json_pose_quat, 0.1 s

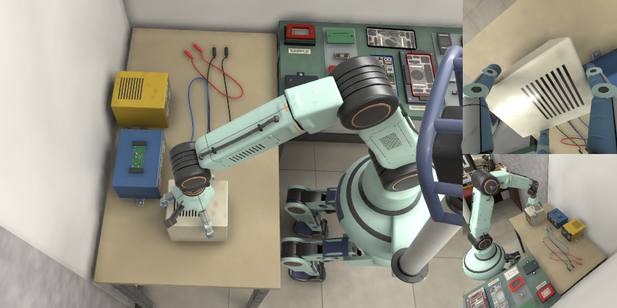R 437 169 934, 0 0 -100, 59 -80 0, 142, tips 0 -77 148, 70 41 147, -66 50 145. Base. Camera 324 506 1995, 4 -42 -91, -99 -15 3
{"arm": {"position": [0.437, 0.169, 0.934], "rotation": [0.002, -0.950, -0.312, 0.000], "gripper": 0.142, "thumb": [0.000, -0.077, 0.148], "index": [0.070, 0.041, 0.147], "middle": [-0.066, 0.050, 0.145]}, "base": [0.000, 0.000, 0.000]}

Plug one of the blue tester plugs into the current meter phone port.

{"arm": {"position": [0.435, 0.171, 0.933], "rotation": [-0.002, -0.951, -0.310, -0.002], "thumb": [0.000, -0.088, 0.144], "index": [0.080, 0.045, 0.141], "middle": [-0.078, 0.047, 0.141]}}
